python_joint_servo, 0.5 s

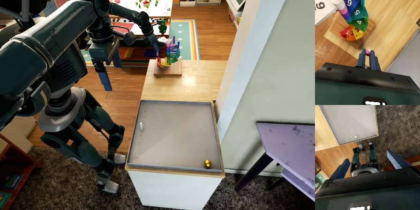R joints 129 38 -94 114 -53 96 -103, 332 -120 469, 0 0 -100, 0 -100 0, 110. L joints 88 91 -94 119 -111 72 57, 405 442 245, 33 15 -93, 41 -91 0, 12. Torso joints 456. Base. Camera 531 -546 801, -10 67 -74, 99 10 -4
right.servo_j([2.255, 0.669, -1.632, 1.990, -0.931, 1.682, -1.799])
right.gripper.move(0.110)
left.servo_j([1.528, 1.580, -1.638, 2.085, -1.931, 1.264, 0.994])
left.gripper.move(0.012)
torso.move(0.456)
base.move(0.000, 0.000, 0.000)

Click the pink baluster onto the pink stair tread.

left.servo_j([1.535, 1.574, -1.540, 1.735, -1.879, 1.353, 0.983])
left.gripper.move(0.000)
